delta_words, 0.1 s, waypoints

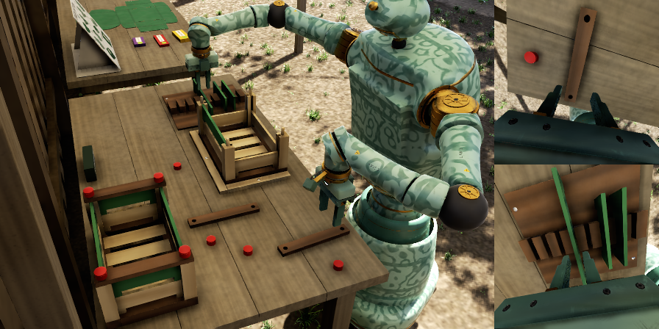R -162 777 1572, 0 100 0, 94 0 34, 24. L 211 802 896, 0 100 0, -40 0 92, 54. Base. Camera 869, 0 59 81, 100 0 0

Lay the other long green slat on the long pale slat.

R left 6 down 30 away 17 cw 1 L left 1 up 1 near 1 ccw 1 tipright 1 B500501499
